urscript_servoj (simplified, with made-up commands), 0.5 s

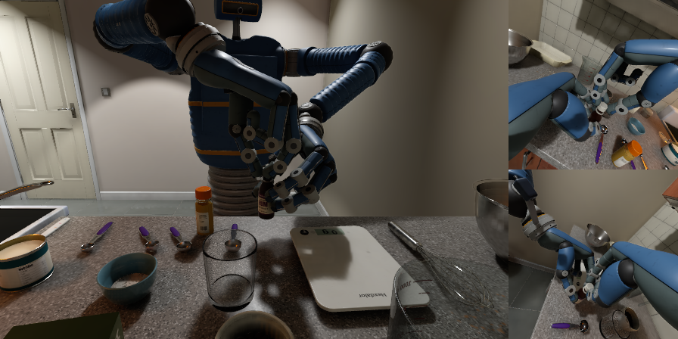R joints 95 19 78 53 -53 -49 -43, 878 -41 1075, 5 9 -99, 42 90 10, 9, tips 25 54 198, 42 95 201, 11 81 197, -18 69 90. L joints 90 26 63 90 8 37 -11, 868 -29 1011, 34 -76 -55, -91 -41 0, 26, tips 27 -46 198, 42 -98 200, 10 -98 199, -18 -68 91. Torso joints 358. Camera 1339 -152 1214, -94 17 -30, 18 98 1
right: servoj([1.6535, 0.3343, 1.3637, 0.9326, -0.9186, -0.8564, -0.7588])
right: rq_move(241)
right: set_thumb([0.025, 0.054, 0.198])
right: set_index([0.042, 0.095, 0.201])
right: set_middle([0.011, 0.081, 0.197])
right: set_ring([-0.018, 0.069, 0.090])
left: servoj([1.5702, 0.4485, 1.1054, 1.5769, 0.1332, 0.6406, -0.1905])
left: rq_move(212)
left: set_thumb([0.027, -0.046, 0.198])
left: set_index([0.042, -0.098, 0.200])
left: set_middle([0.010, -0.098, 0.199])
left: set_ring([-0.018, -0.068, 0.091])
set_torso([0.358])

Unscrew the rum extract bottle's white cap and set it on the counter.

right: servoj([1.6516, 0.3311, 1.3905, 0.9179, -0.9202, -0.8869, -0.7773])
right: rq_move(255)
right: set_thumb([0.031, 0.064, 0.195])
right: set_index([0.040, 0.086, 0.198])
left: servoj([1.5769, 0.4512, 1.1040, 1.5817, 0.1381, 0.6391, -0.1926])
left: rq_move(236)
left: set_thumb([0.030, -0.079, 0.187])
left: set_index([0.039, -0.082, 0.194])
left: set_middle([0.009, -0.080, 0.190])
set_torso([0.354])
